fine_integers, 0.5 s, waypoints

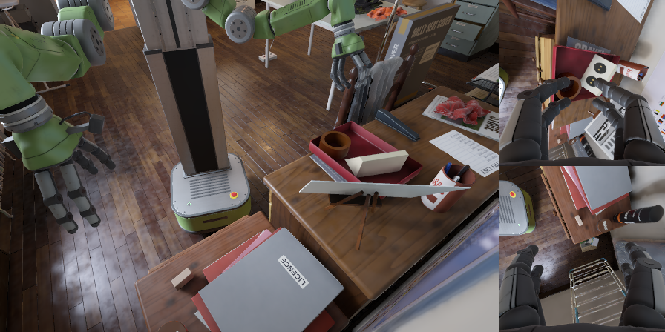R 667 -166 432, 11 11 -99, 99 3 11, 126, tips 18 -74 147, 18 74 147, -18 74 147, -18 -74 147. L 347 541 373, 46 17 -87, 76 44 49, 36, tips 18 26 147, 18 -26 147, -18 -26 147, -18 26 147. Camera 1008 66 784, -68 12 -72, 22 98 -4
66713,-16622,43195,-21754,-22497,-2463,12610,1842,-7382,14668,1842,7364,14674,-1842,7363,14674,-1842,-7363,14674,34683,54111,37284,14056,23731,5617,3606,1843,2617,14682,1842,-2589,14666,-1842,-2590,14666,-1842,2589,14665

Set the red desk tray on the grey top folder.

66533,-16691,35517,-21756,-22495,-2471,12610,1842,-7381,14668,1842,7362,14674,-1842,7362,14675,-1842,-7362,14675,34354,53878,29546,15905,22666,6223,3617,1843,2615,14687,1842,-2623,14673,-1842,-2624,14674,-1842,2624,14673
